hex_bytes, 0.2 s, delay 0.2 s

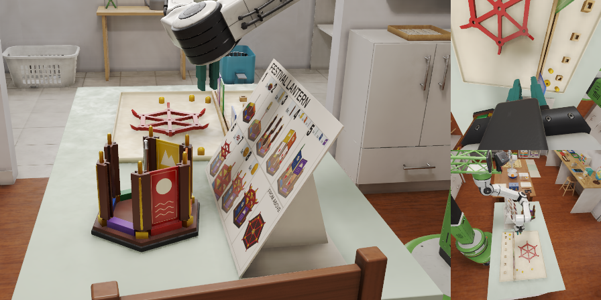R -35 399 1350, 0 100 -1, 90 0 43, 22. Base. Camera 557, 1 39 92, 100 -2 0

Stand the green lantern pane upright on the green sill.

A089358337EB8048FFC41800800800
